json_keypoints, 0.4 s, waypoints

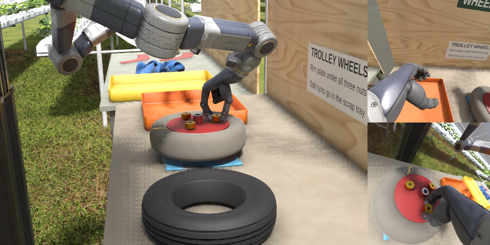R 494 -74 108, 0 0 -100, -78 62 0, 18, tips 16 31 124, 24 64 125, 5 65 125, -10 42 56, -22 41 51. L 463 294 240, 23 -64 -73, -96 -28 -6, 63, tips 15 -8 124, 21 -86 125, 4 -86 125, -12 -87 122, -28 -89 109. Base. Camera 286 -1257 457, 9 95 -29, 99 -11 -3
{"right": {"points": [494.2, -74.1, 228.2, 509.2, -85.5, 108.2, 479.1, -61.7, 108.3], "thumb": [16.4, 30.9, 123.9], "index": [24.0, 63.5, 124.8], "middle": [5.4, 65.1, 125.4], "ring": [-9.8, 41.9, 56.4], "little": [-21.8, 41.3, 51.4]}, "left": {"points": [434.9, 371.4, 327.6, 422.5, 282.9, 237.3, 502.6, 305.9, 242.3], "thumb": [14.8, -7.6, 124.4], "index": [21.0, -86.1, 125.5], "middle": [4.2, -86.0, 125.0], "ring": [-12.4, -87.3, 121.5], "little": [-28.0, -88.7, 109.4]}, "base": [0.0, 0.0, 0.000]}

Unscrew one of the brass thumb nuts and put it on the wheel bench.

{"right": {"points": [495.2, -70.9, 228.6, 515.4, -75.8, 108.6, 474.8, -65.4, 108.7], "thumb": [16.6, 28.4, 124.0], "index": [24.1, 66.4, 124.9], "middle": [5.4, 67.4, 125.5], "ring": [-9.8, 42.1, 56.2], "little": [-21.4, 41.3, 51.3]}, "left": {"points": [435.2, 372.6, 327.1, 422.6, 284.0, 236.9, 503.0, 307.0, 241.9], "thumb": [15.1, -7.4, 124.3], "index": [21.0, -86.0, 125.4], "middle": [4.2, -85.7, 125.0], "little": [-28.0, -88.7, 109.5]}}
